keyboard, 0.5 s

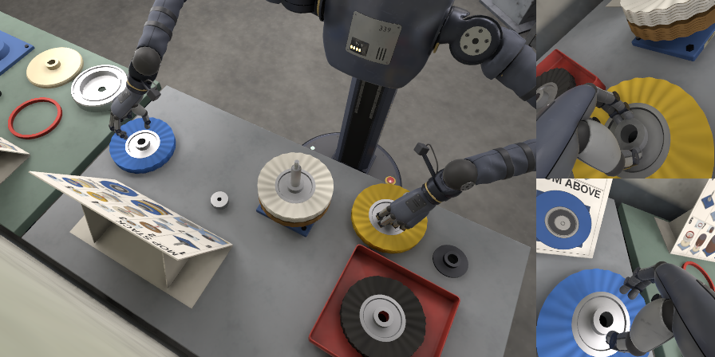R -419 905 715, 3 100 -7, -89 0 -45, 54, tips 15 13 125, 24 81 125, 7 81 125, -10 40 66, -21 39 60. L 304 961 453, -10 98 17, 85 0 53, 37, tips 15 -20 124, 24 -72 125, 6 -72 125, -10 -40 61, -21 -40 56. Base. Camera 994, -2 86 51, 100 3 0

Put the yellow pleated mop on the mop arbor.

L> a7 r82 w1 e1 x15 ring 0 0 -3 little -1 0 -2
